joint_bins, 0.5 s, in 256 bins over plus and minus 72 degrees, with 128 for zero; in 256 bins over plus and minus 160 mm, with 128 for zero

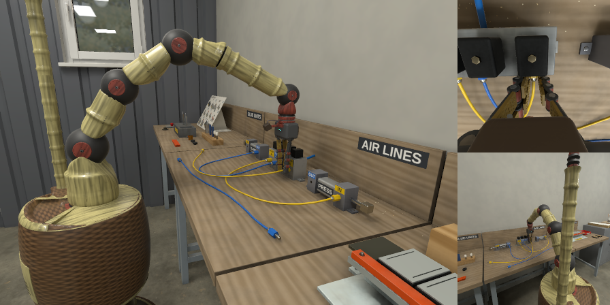R joints 30 32 14 71 0 63 -8, 636 -353 48, 0 0 -100, -37 -93 0, 16. Torso joints 56. Base. Camera -179 -942 365, 64 72 -25, 75 -67 0

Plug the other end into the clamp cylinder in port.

128 128 128 128 128 128 128 58 128 128 128 128
